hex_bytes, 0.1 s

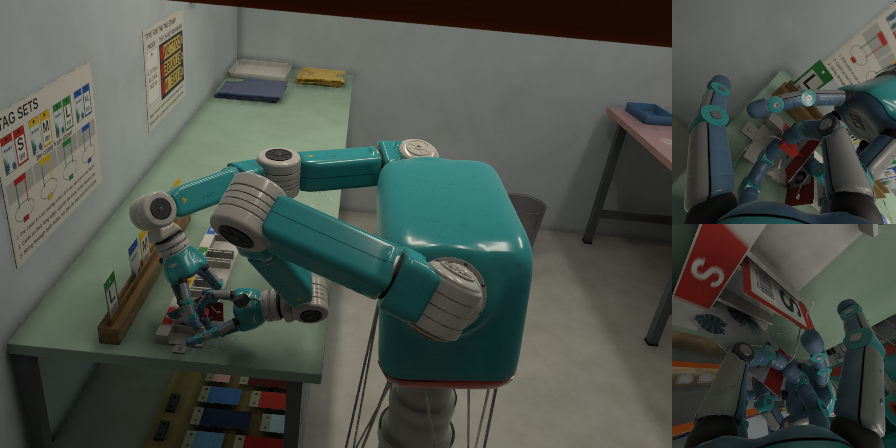R -189 721 993, 51 84 -20, 85 -52 -1, 0, tips 0 -5 111, 76 0 121, 0 5 110, -76 0 122. L -201 717 959, -97 25 0, -25 -97 -1, 2, tips 0 8 111, 76 0 122, 0 -8 111, -76 0 122. Base. Camera 788, 4 46 89, 100 -8 0

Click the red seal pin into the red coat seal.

800800800800800800FF98008008008008008008008008008008008007F37FF7FF800800800FFF800800800800800800800800800800800800800800800
